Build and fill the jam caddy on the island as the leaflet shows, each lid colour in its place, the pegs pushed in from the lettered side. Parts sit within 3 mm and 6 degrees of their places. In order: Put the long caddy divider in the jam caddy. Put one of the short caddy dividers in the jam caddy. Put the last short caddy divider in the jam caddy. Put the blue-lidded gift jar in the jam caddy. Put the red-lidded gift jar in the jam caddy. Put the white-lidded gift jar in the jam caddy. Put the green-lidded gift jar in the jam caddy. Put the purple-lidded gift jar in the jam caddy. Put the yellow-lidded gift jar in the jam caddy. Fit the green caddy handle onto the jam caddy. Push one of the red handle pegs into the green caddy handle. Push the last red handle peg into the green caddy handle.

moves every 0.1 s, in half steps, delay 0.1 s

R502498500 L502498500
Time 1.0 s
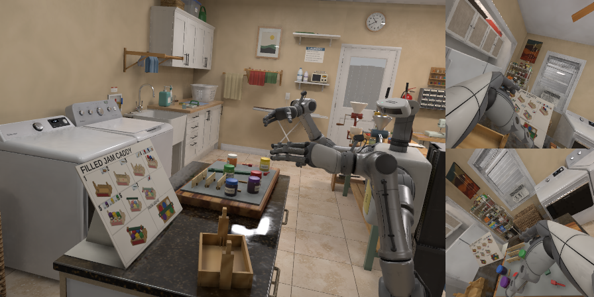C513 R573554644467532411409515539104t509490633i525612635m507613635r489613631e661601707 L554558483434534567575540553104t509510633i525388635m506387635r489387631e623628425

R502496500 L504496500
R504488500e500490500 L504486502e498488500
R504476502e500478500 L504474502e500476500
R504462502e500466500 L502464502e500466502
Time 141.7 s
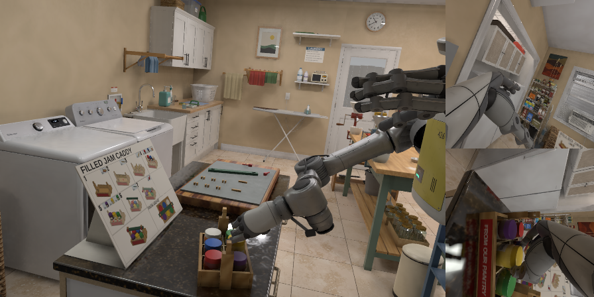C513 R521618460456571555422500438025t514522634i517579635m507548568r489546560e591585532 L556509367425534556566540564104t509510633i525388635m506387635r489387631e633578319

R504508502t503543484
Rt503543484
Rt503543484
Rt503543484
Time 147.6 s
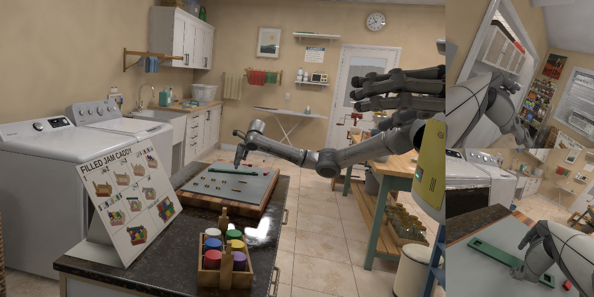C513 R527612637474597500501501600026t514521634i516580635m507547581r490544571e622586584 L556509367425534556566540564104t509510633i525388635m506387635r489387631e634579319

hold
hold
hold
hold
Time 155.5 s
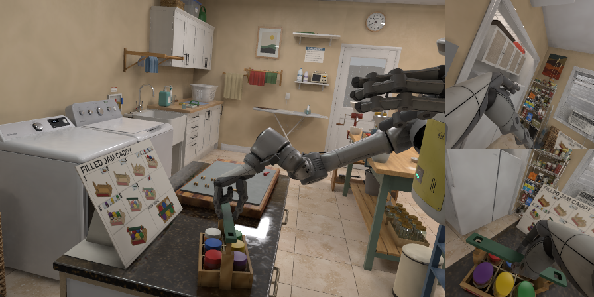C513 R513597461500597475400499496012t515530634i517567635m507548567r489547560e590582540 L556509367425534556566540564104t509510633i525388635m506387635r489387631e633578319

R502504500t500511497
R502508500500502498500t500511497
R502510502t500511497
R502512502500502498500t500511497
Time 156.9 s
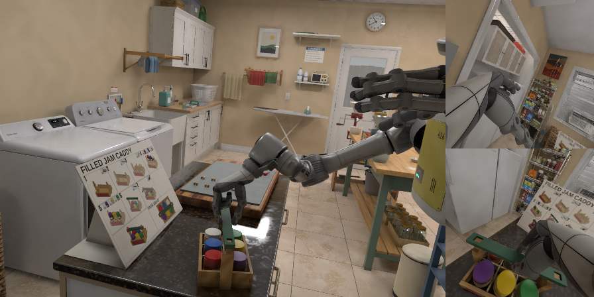C513 R513601460501597475400500498012t515530634i517567635m507548567r489547560e591584539 L556509367425534556566540564104t509510633i525388635m506387635r489387631e633578319

R504524502t500511497
R504524502500500498500t500511497
R502518502t500511497
Rt500511497
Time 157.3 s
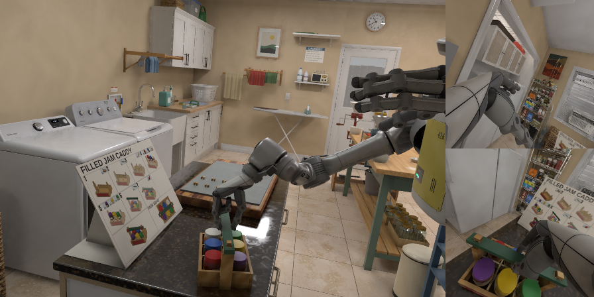C513 R513606460502597475400501498012t515530634i517567635m507548567r489547560e593586539 L556509367425534556566540564104t509510633i525388635m506387635r489387631e633578319

Rt500511497
Rt500511497
Rt500511498
Rt500505499i501495499
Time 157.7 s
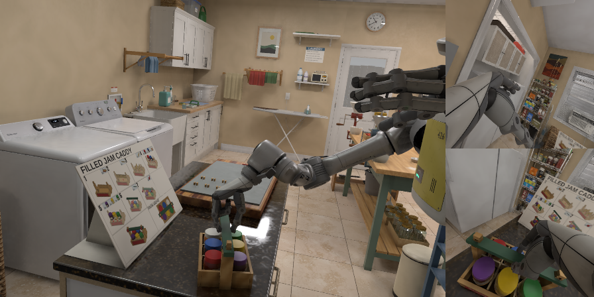C513 R513607460502597475400501498012t515530634i517567635m507548567r489547560e593586539 L556509367425534556566540564104t509510633i525388635m506387635r489387631e633578319

R504500502t500501500i500499500
Rt500499500i500501500
hold
Rt500499500i500501500
Rt500499500
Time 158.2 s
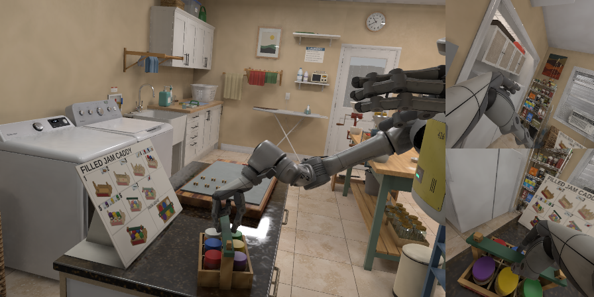C513 R513607460502597475400501498015t515528634i517570636m507548567r489547560e593586539 L556509367425534556566540564104t509510633i525388635m506387635r489387631e633578319

R502498502t499495500i500505500m500500501
Rt499493500i500509500m500499506r500498505
Rt499495500m500498508r500497507
Ri499504500m500498508r500499507
Rt500501500m499500506r500499506
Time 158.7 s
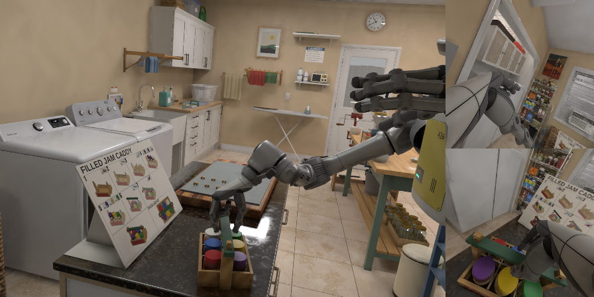C513 R513607460502597475400501498024t514523634i517578636m507547574r489545565e593586539 L556509367425534556566540564104t509510633i525388635m506387635r489387631e633578319

R502492502t500502500i499499500m499501505r500499505
R502476502m500500502
R507456511502500502500m500500502
R512440529504504506500
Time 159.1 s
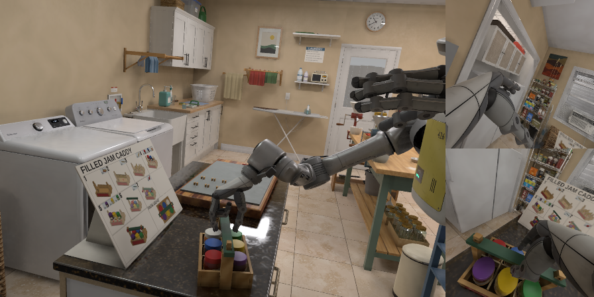C513 R513604461502597475400501498022t514524634i516578636m507547579r489544571e592584539 L556509367425534556566540564104t509510633i525388635m506387635r489387631e633578319

R520440553509506509500e497478538
R530456578515510513500e509486557
R536476599521512516500
R539494609521514516500
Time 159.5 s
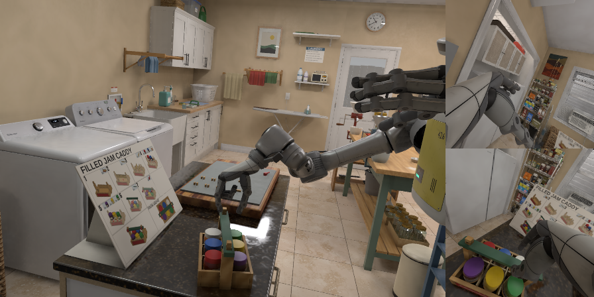C513 R517594473493598483400493503022t514524634i516578636m507547580r489544571e594582551 L556509367425534556566540564104t509510633i525388635m506387635r489387631e633578319

R539502609521514516500
R539506607521514516500
R539506607521512514500e548504572
R537508609517512513500e552500576
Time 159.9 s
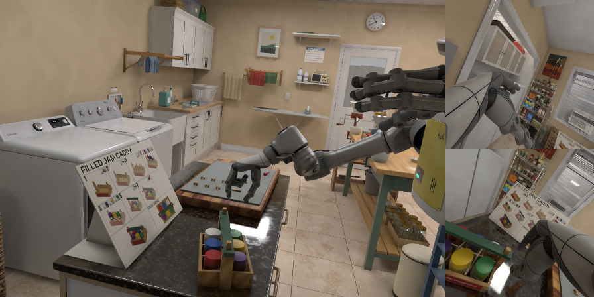C513 R523595495479598498403480511022t514524634i516578636m507547580r489544571e604585565 L556509367425534556566540564104t509510633i525388635m506387635r489387631e633578319

R537508611515514511500e558500574
R537508611511514509500e564502569
R537508611509512507500e568500569
R537510611509512507500e572498566
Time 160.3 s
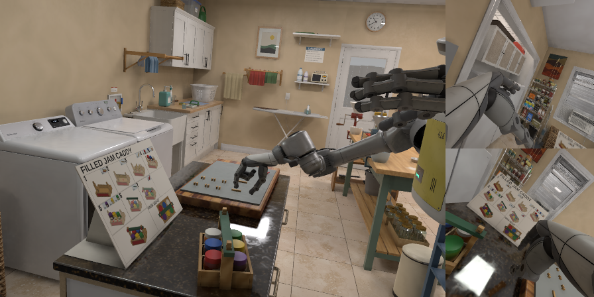C513 R530596518472596509406471517022t514524634i516578636m507547580r489544571e617585581 L556509367425534556566540564104t509510633i525388635m506387635r489387631e633579319

R535508610508512505500e573494562
R535508610506512505500e577488560
R535510610506512504500e577484556
R535508610508514499500e570478552
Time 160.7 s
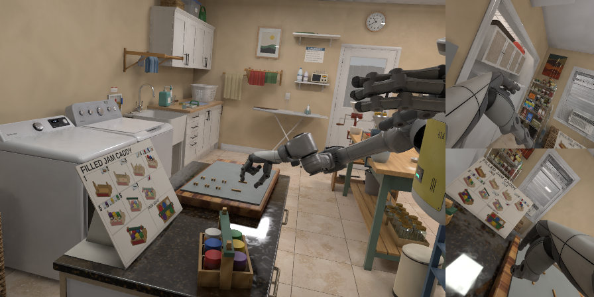C513 R537598541469594516409466523022t514524634i516578636m507547580r489544571e633583594 L556509367425534556566540564104t509510633i525388635m506387635r489387631e633579319

R535508610508514495500e566472547
R533510608507514493500e562468543
R533510610509514491500e560464541
R533510610509514489500e553462536
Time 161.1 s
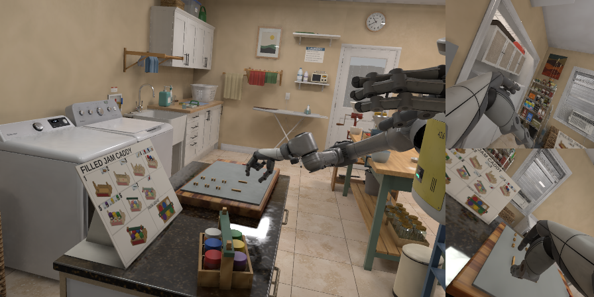C513 R543600563474594523410467530022t514524634i516578636m507547580r489544571e646577603 L556509367425534556566540564104t509510633i525388635m506387635r489387631e633579319

R531510608509514487500e549462532
R531512608509514487500e542460527
R531510608511516485500e534460523
R531512608514516481500e524462518
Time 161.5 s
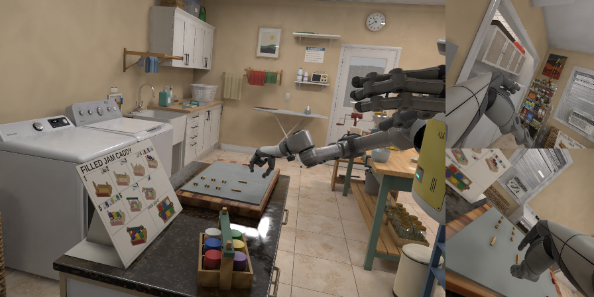C513 R551603589487594533411474538022t514524634i516578636m507547580r489544571e656568609 L556509367425534556566540564104t509510633i525388635m506387635r489387631e633579319

R530512604518516476500e509466513
R528512600520516472500e499470510
R526512596520516470500e486476505
R524512594522516470500e484482503
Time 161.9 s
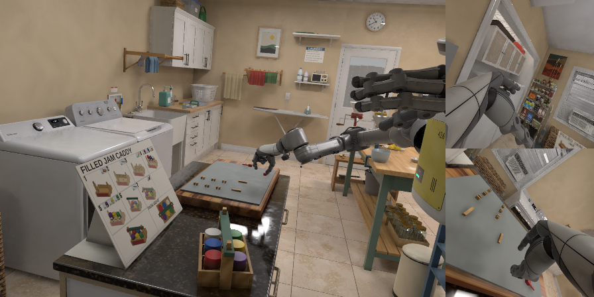C513 R556605608505590543412484544022t514524634i516578636m507547580r489544571e657562612 L556509367425534556566540564104t509510633i525388635m506387635r489387631e633579319

R524514592522516470500e480488500
R525516590522516470500e478494498
R523516584520514474500e478498496
R520520571518512478500e480502496
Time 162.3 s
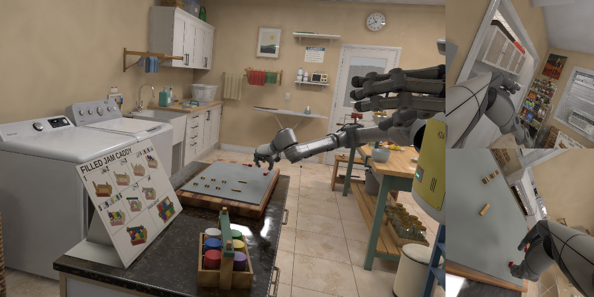C513 R562609630531578554416496554022t514524634i516578636m507547580r489544571e654560612 L556509367425534556566540564104t509510633i525388635m506387635r489387631e633579319

R514520553515510483500e481508493
R511520531509506489500
R505514516
R504508504502500498500
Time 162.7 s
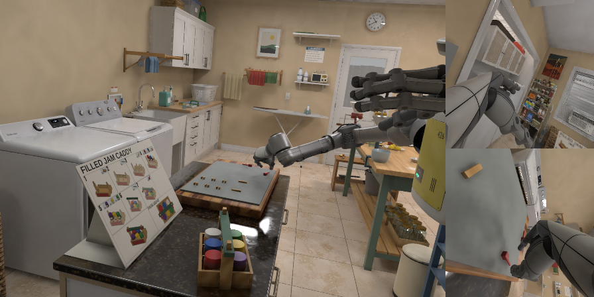C513 R565612638540571558418500558022t514524634i516578636m507547580r489544571e651561611 L556509367425534556566540564104t509510633i525388635m506387635r489387631e633579319

hold
hold
hold
hold
hold
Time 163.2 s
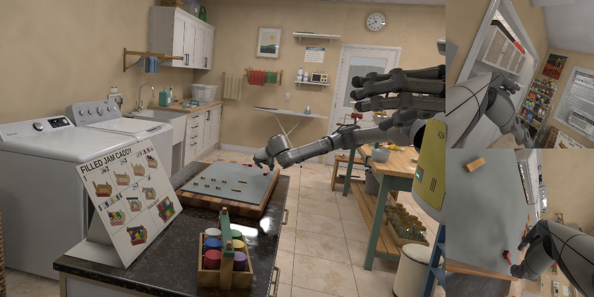C513 R565613638541571558418500557022t514524634i516578636m507547580r489544571e651561610 L556509367425534556566540564104t509510633i525388635m506387635r489387631e633579319

R500500500
hold
hold
R502498498
hold
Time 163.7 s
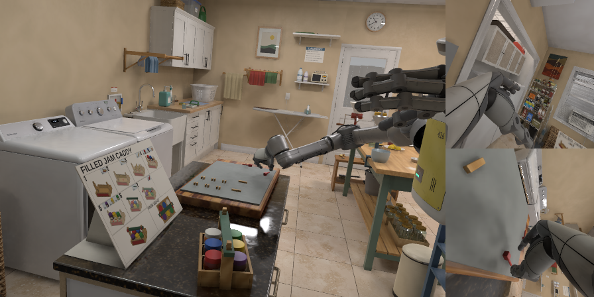C513 R564613638541571558418500557022t514524634i516578636m507547580r489544571e651562610 L556509367425534556566540564104t509510633i525388635m506387635r489387631e633579319

Rt500501500i500497499
R502510500t501504500i500493499
R504526500t501505500
R504532502
